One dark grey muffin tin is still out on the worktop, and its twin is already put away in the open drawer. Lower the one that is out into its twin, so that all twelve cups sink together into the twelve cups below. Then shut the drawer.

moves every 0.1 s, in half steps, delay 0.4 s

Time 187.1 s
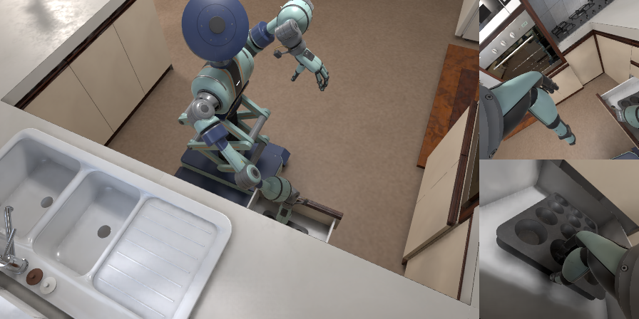C559 R530929401502600504451504413022t515525625i524560626m507563625r490543555e484820416 L549734467500600500411500546096t515512623i521394624m504394625r487393622e544712556

R495510504504500498500t500499500i501500499m500500499
Rt500499500i500501499
Rt500498501i500501500m500501500
Ri500502500m500501500
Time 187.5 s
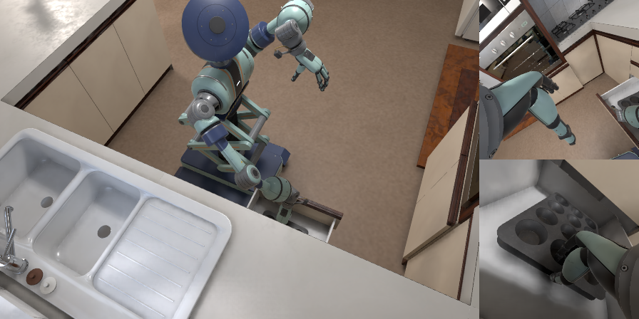C559 R531929401502600504451505413022t515525625i524560626m507564626r490543555e484820416 L549734467500600500411500546096t515512623i521394624m504394625r487393622e544712556

Rt500493500i500506500m500505500
Rt500489500i500514500m500510500r500498505
Rt500485500i500519500m500514500r500498508
Rt501483500i500518499m500513500r500498508
R499498502t500494500i500507500m500505500r500499506
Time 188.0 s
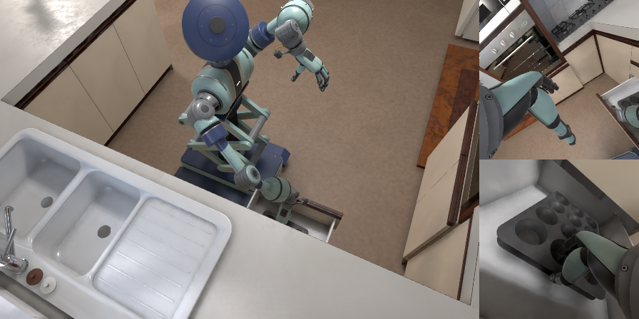C559 R531929401503600505451506413024t515525625i524562625m507566625r490543555e483820416 L549734467500600500411500546096t515512623i521394624m504394625r487393622e544712556

Rt500502500
Rt500507500m499500501r500500502
hold
Ri500498501m499500501
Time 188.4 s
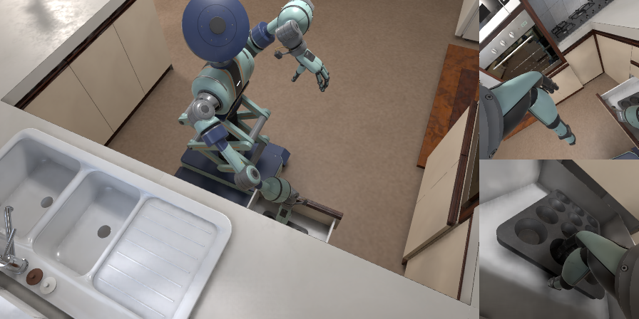C559 R530930402503600506451506413051t515512625i524577625m507578625r490541562e483820416 L549734467500600500411500546096t515512623i521394624m504394625r487393622e544712556

hold
Ri500498500
R498492503i500497500m500499500
R499480504
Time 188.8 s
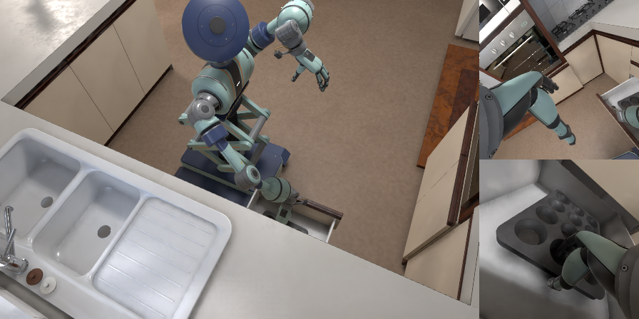C559 R530930402503600505451506413050t515515624i524580625m506579625r490540566e483820416 L549734467500600500411500546096t515512623i521394624m504394625r487393622e544712556

R500462503m501499500
R500448503
R499438504
R499426502i500501500e497458473
R497416500e496452470
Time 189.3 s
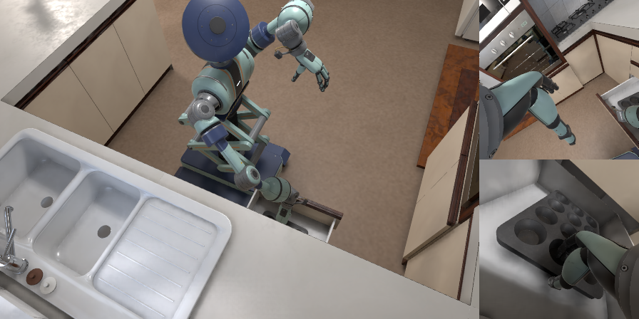C559 R530929402503600506451506413047t515516624i524577626m506578626r490540566e483819415 L549735467500600500411500546096t515512623i521394624m504394625r487393622e544712556

R499412502e494454474
R499410502e490456476
R499408502e495454479
R497414500
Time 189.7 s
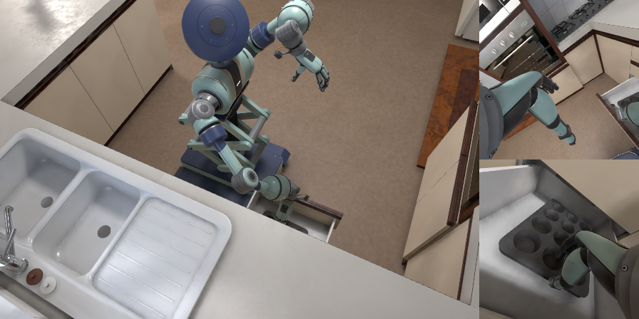C559 R531916402503600505451506413046t515516624i524577626m507577626r490540566e480811407 L549734467500600500411500546096t515512623i521394624m504394625r487393622e544712556

R497422500
R497438500
R499456502
R499474502
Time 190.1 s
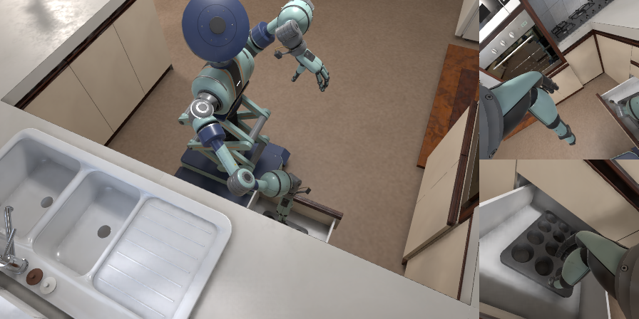C559 R531897402503600505451506413046t515516624i524577626m507577626r490540566e477799400 L549734467500600500411500546096t515512623i521394624m504394625r487393622e544712556

hold
hold
R497498500
hold
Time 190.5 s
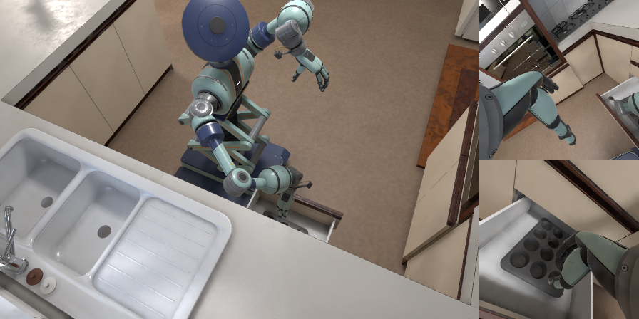C559 R531883402503600505451506413046t515516624i524577626m507577626r490540566e473792396 L549734467500600500411500546096t515512623i521394624m504394625r487393622e544712556

R501498506498498499500
R505498513496494499500
R510498524490488500500
R515498538484484501500e546508528
R520498548480480501500e558508536
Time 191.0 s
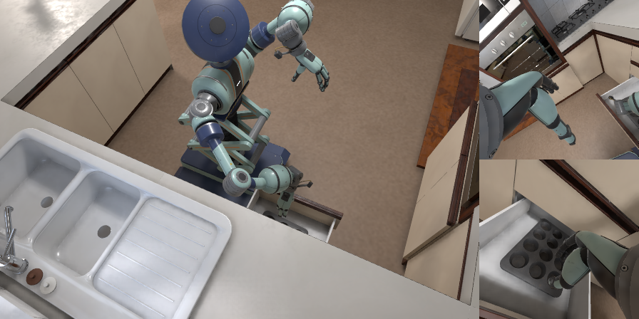C559 R531882402503600505451506413046t515516624i524577626m507577626r490540566e473791396 L549734467500600500411500546096t515512623i521394624m504394625r487393622e544712556

R524498553477476501500
R524500556474474502500
R526500557474474502500
R526500557474474502500
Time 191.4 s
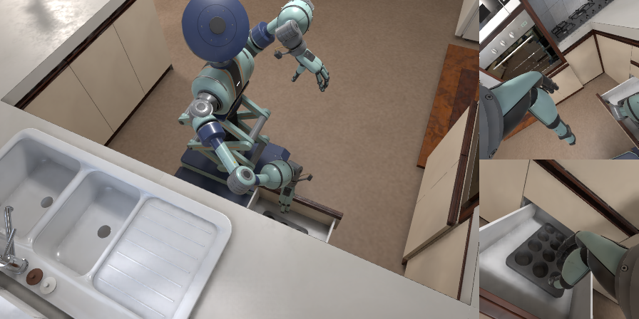C559 R534882408503600497460498408046t515516624i524577626m507577626r490540566e478792399 L549734467500600500411500546096t515512623i521394624m504394625r487393622e544712556

R526500557474474502500e558518560
R524500556474474502500e553512560
R524498556476474500500e549516562
R523500558477474501500e539528559
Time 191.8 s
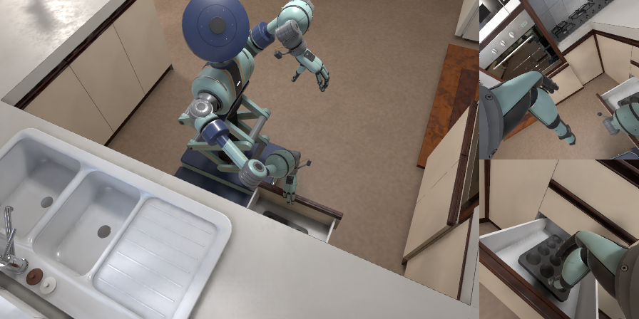C559 R540882419504598479478480404046t515516624i524577626m507577626r490540566e489794407 L549734467500600500411500546096t515512623i521394624m504394625r487393622e544712556

R524500556476474503500e525542554
R522504552474474502500e516552553
R520512551476474500500e514550554
R516526543477476501500e504556549
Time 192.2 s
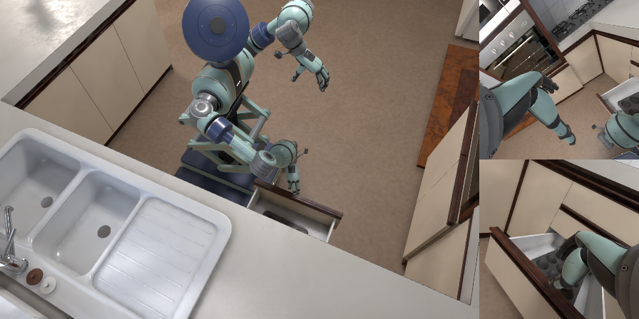C559 R546882431509592463497463407046t515516624i524577626m507577626r490540566e500797419 L549734467500600500411500546096t515512623i521394624m504394625r487393622e544712556

R511544530480478501500e492566543
R504564515486482500500e477574535
R496574502488486499500e467578533
R493580495490488500500e460578533
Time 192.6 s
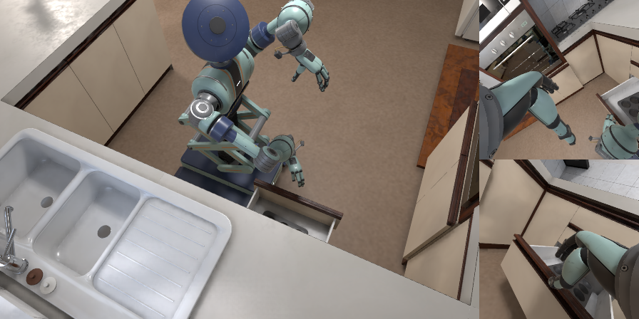C559 R551884442516584449515447417046t515516624i524578626m507577626r490540566e505806430 L549734467500600500411500546096t515512623i521394624m504394625r487393622e544712556

R493580493491490499500e457576536
R491576489493490500500e456570535
R489568485493492500500e455560532
R486550475e460546518
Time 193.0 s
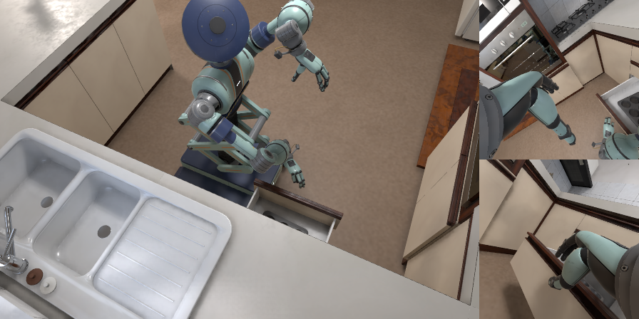C559 R552897444522578442525438426046t515516624i524578626m507577626r490540566e501821438 L549734467500600500411500546096t515512623i521394624m504394625r487393622e544712556

R483526466e466528496
R480508459498502499500e468516483
R479500461e475510480
R477498457500504500500
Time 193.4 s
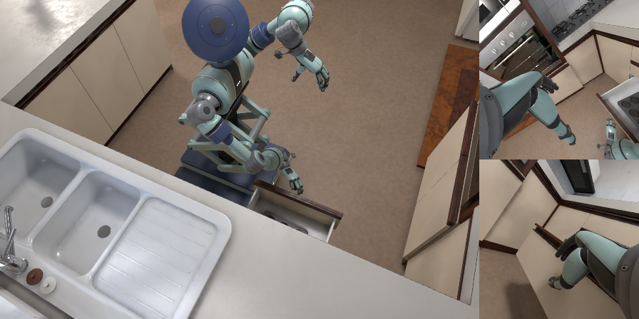C559 R550913442525575439529434431046t515516624i524578626m507577626r490540566e491835445 L549734467500600500411500546096t515512623i521394624m504394625r487393622e544712556

R474498447501508498500m498501500
R471498438501510498500
R468498428501512498500m498502499
R465498421501514498500
